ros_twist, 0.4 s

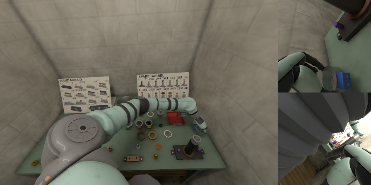R 155 -176 13, 24 27 -93, 51 78 36, 81, tips 13 -10 103, 18 89 104, 3 90 105. L 581 39 58, 40 -12 -91, 30 95 1, 31, tips 13 -10 105, 14 -70 106, 5 -37 54. Base. Head 45 36. Camera 92 61 638, 53 57 -63, 70 -71 -5

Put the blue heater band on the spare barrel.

right_twist: {linear: {x: 0.000, y: 0.001, z: 0.000}, angular: {x: 0.00, y: 0.00, z: 0.00}}
right_gripper: {position: 0.081}
right_thumb: {thumb_x: 0.000, thumb_y: 0.000, thumb_z: 0.000}
right_index: {index_x: 0.000, index_y: 0.000, index_z: 0.000}
right_middle: {middle_x: 0.000, middle_y: 0.000, middle_z: 0.000}
left_twist: {linear: {x: -0.085, y: -0.002, z: 0.203}, angular: {x: 0.02, y: -0.01, z: 0.94}}
left_gripper: {position: 0.016}
left_thumb: {thumb_x: 0.000, thumb_y: 0.000, thumb_z: 0.000}
left_index: {index_x: 0.000, index_y: 0.000, index_z: 0.000}
left_middle: {middle_x: 0.000, middle_y: -0.003, middle_z: -0.004}
cmd_vel: {linear: {x: 0.000, y: 0.000}, angular: {z: 0.000}}
head: {pan: 0.00, tilt: 0.00}
